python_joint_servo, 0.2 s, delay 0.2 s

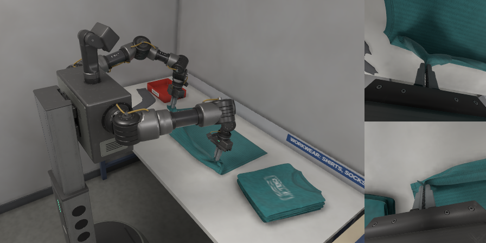R joints 94 19 -122 70 -70 23 -39, 570 -245 80, -20 0 -98, 0 100 0, 4. L joints 104 11 -127 65 -71 36 -38, 596 203 165, -20 0 -98, 0 -100 0, 4. Torso joints 783. Base. Camera -321 -1071 1046, 52 67 -53, 81 -59 6
right.servo_j([1.637, 0.327, -2.123, 1.215, -1.220, 0.399, -0.680])
right.gripper.move(0.004)
left.servo_j([1.807, 0.189, -2.217, 1.140, -1.244, 0.621, -0.662])
left.gripper.move(0.004)
torso.move(0.783)
base.move(0.000, 0.000, 0.000)

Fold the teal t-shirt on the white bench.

right.servo_j([1.656, 0.363, -2.137, 1.330, -1.187, 0.377, -0.606])
right.gripper.move(0.001)
left.servo_j([1.826, 0.231, -2.205, 1.266, -1.212, 0.587, -0.580])
left.gripper.move(0.002)
torso.move(0.784)
base.move(0.016, 0.000, 0.000)
